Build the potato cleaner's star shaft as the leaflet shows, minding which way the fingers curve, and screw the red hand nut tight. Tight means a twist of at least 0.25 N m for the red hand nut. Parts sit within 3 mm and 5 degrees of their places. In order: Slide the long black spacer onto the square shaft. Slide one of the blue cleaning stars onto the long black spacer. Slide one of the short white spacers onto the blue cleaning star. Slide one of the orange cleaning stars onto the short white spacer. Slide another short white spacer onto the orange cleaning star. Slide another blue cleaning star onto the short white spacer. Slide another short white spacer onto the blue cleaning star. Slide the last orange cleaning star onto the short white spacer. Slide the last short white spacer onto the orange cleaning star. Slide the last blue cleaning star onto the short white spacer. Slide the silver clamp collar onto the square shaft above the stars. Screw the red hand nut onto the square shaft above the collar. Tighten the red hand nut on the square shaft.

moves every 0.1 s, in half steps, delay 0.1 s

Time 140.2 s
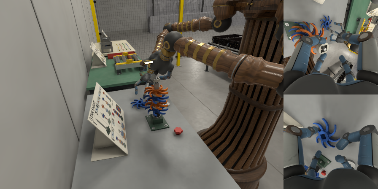C528 R496648521469591473595529488082t500433679i534500632m500534632r433500679e559540624 L514582457477574564415453523081t500562679i538503680m497461680r438500679e603546339

R493554488 L502526500e501514502
R496556493501498502500 L502532500e501516502
R501546496 L502538499e503526505
R502534499 L502538499e503526505
R502518500 L504524499e501516504
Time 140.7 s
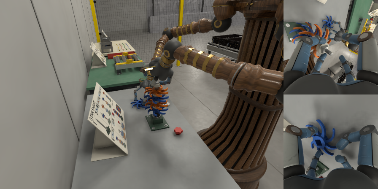C528 R494662519469591473595530490082t500433679i534500632m500534632r433500679e558549620 L514591457477574564415453523081t500562679i538503680m497461680r438500679e604551340

Le500506502
L502498500
hold
R502498499 Li509500500m500491500
Li507500499m500493499
